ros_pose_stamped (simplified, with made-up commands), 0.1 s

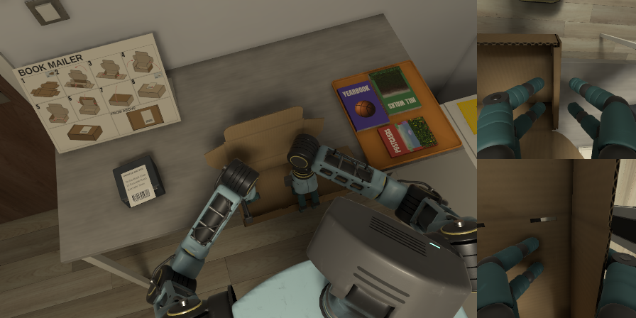R 375 -84 901, -19 -1 -98, -98 1 19, 46, tips 18 -29 129, 19 34 131, -19 35 131, -19 -26 130. L 404 103 967, 17 7 -98, -4 100 6, 30, tips 19 23 131, 19 -23 131, -19 -23 131, -19 23 131. Base. Camera 22 112 1977, 44 -4 -90, -26 -96 -9
right_pose: {position: {x: 0.3749, y: -0.0839, z: 0.9014}, orientation: {x: 0.701, y: -0.707, z: -0.066, w: 0.071}}
right_gripper: {position: 0.0464}
right_thumb: {thumb_x: 0.0184, thumb_y: -0.0290, thumb_z: 0.1294}
right_index: {index_x: 0.0186, index_y: 0.0336, index_z: 0.1313}
right_middle: {middle_x: -0.0186, middle_y: 0.0351, middle_z: 0.1315}
right_ring: {ring_x: -0.0186, ring_y: -0.0258, ring_z: 0.1296}
left_pose: {position: {x: 0.4039, y: 0.1026, z: 0.9670}, orientation: {x: -0.017, y: 0.996, z: 0.034, w: 0.086}}
left_gripper: {position: 0.0295}
left_thumb: {thumb_x: 0.0188, thumb_y: 0.0229, thumb_z: 0.1307}
left_index: {index_x: 0.0186, index_y: -0.0228, index_z: 0.1311}
left_middle: {middle_x: -0.0186, middle_y: -0.0227, middle_z: 0.1310}
left_ring: {ring_x: -0.0186, ring_y: 0.0232, ring_z: 0.1311}
base: {forward: 0.0000, left: 0.0000, turn_left: 0.000}

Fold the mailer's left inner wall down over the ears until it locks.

right_pose: {position: {x: 0.3738, y: -0.0852, z: 0.8903}, orientation: {x: 0.698, y: -0.707, z: -0.079, w: 0.079}}
right_gripper: {position: 0.0450}
right_thumb: {thumb_x: 0.0184, thumb_y: -0.0322, thumb_z: 0.1313}
right_index: {index_x: 0.0186, index_y: 0.0289, index_z: 0.1309}
right_middle: {middle_x: -0.0186, middle_y: 0.0294, middle_z: 0.1311}
right_ring: {ring_x: -0.0186, ring_y: -0.0308, ring_z: 0.1307}
left_pose: {position: {x: 0.4082, y: 0.1222, z: 0.9744}, orientation: {x: -0.021, y: 1.000, z: 0.001, w: 0.001}}
left_gripper: {position: 0.0294}
left_thumb: {thumb_x: 0.0188, thumb_y: 0.0235, thumb_z: 0.1306}
left_index: {index_x: 0.0186, index_y: -0.0227, index_z: 0.1311}
left_middle: {middle_x: -0.0186, middle_y: -0.0231, middle_z: 0.1311}
left_ring: {ring_x: -0.0186, ring_y: 0.0230, ring_z: 0.1312}
base: {forward: 0.0002, left: 0.0000, turn_left: 0.000}
